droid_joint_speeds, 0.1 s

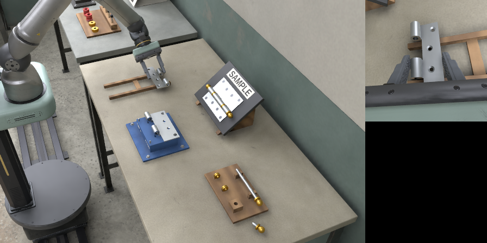R joints 14 38 24 109 105 -66 153, 557 -119 36, 12 -73 -67, -99 -1 -17, 55. Torso joints 467. Base. Camera 125 -1442 1037, 28 68 -68, 92 -38 1

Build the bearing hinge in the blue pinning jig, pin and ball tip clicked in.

[0.29, -0.31, -0.08, 0.27, -0.06, 0.26, -0.17, 0.59, 0.000, 0.000, 0.000, 0.00]
